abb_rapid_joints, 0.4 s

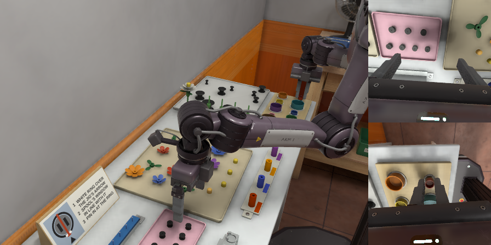R joints -31 -8 16 126 30 -94 39, 257 -329 43, 0 0 -100, -100 -7 0, 18. L joints 7 1 45 100 -14 -107 -31, 380 481 92, 0 0 -100, 0 -100 0, 110. Torso joints 794. Base. Camera 149 1059 662, 35 -79 -51, -90 -43 5
T_ROB_R: MoveAbsJ [-31.4,-7.7,15.7,125.6,29.9,-93.9,38.7], vmax, fine, tool0;
T_ROB_R: g_MoveTo 18.1;
T_ROB_L: MoveAbsJ [7.0,1.2,44.7,100.5,-14.2,-106.8,-30.9], vmax, fine, tool0;
T_ROB_L: g_MoveTo 110.0;
Set_torso [794.0];
Set_base [0.0,0.0,0.0];

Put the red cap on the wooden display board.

T_ROB_R: MoveAbsJ [-31.3,-8.2,15.8,125.0,29.9,-93.1,38.4], vmax, fine, tool0;
T_ROB_R: g_MoveTo 14.3;
